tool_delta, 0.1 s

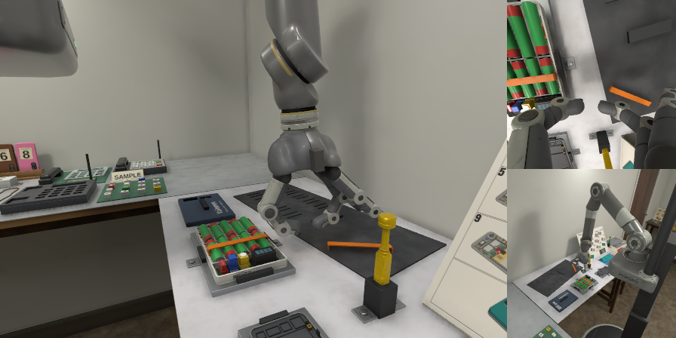R 88 216 429, 9 100 2, 97 -9 22, 21, tips 0 -24 158, 30 122 159, 0 21 160, -30 123 159. Camera 270, -1 24 97, 100 3 0

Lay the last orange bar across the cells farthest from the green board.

R498525502501503468499t500501500i500503497m500500500r500502498
